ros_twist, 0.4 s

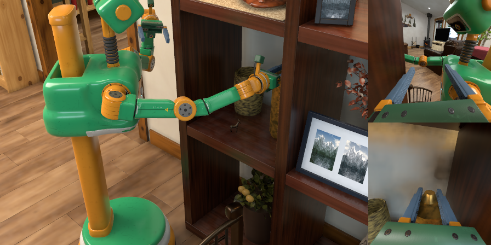R 653 39 869, 75 67 -1, 67 -75 0, 37. L 188 156 953, 17 -98 -7, -97 -18 18, 80. Camera 328 -1402 1549, -3 85 -52, 100 0 -5

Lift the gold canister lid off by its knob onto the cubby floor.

right_twist: {linear: {x: 0.000, y: 0.000, z: 0.014}, angular: {x: 0.00, y: 0.00, z: 0.00}}
right_gripper: {position: 0.027}
left_twist: {linear: {x: 0.000, y: 0.000, z: 0.000}, angular: {x: 0.00, y: 0.00, z: 0.00}}
left_gripper: {position: 0.080}
